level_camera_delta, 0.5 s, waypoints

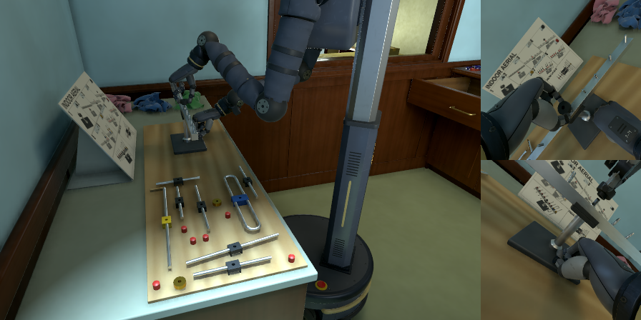R -175 507 1154, -34 94 -11, -90 -35 -25, 0, tips 34 67 100, 20 42 63, 5 40 64, -10 37 58, -22 37 55. L -207 335 1113, 0 100 0, 100 0 -8, 14, tips 16 -25 124, 16 -65 125, 7 -45 63, -10 -43 56, -22 -42 51. Base. Camera 1298, 0 46 89, 100 1 0

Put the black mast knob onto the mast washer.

R499513502502501499500t500493506i500499501m500500500r500500500l500500501 L497507499500500500486t501485496i502516495m500500500r500501500l500500500 B500500500
